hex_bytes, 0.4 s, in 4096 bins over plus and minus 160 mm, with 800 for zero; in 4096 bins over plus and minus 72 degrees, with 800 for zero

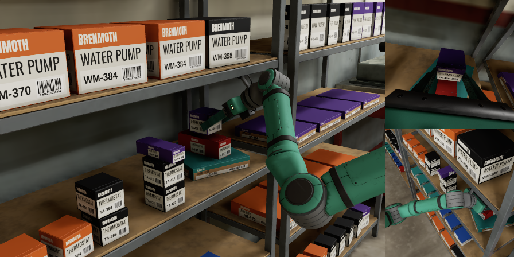R 61 385 1333, -61 57 54, 66 0 75, 78. Camera 534, -1 29 96, 100 2 0

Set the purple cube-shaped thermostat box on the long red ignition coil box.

7D27FA8238008008006AA
